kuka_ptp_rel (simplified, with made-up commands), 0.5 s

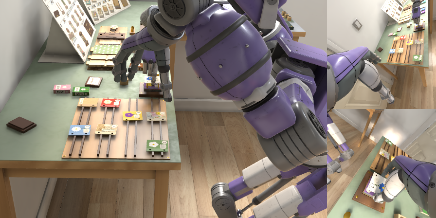R joints 86 82 -53 114 119 -72 -64, 401 -271 49, 0 2 -100, 3 100 2, 35, tips 15 12 124, 15 80 125, 6 44 71, -10 41 63. L joints 139 77 -58 97 116 -100 -15, 421 340 323, 0 -1 -100, -67 75 0, 96, tips 15 12 123, 21 -106 124, 4 -106 125, -13 -107 122. Torso joints 307. Base. Camera 417 1060 676, -4 -87 -49, -100 2 4

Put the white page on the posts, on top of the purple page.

R: PTP_REL {A1 -1.18, A2 -0.17, A3 -0.57, A4 -0.22, A5 -0.61, A6 1.24, A7 -0.92}
R: GRIP(20.0)
